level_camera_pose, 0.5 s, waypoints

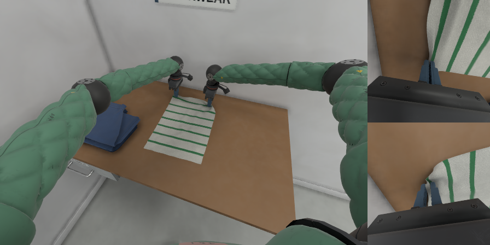R 156 686 756, -1 100 0, -35 0 -94, 12. L -47 678 832, -1 100 0, -35 0 -94, 2. Base. Head -10 48. Camera 1511, 0 75 66, 100 0 0
R539672439499600500465500406012 L488670458499600500465500406002 B500500500 E500500

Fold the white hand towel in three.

R537660434500600501465501406006 L486659453500600500465500406002
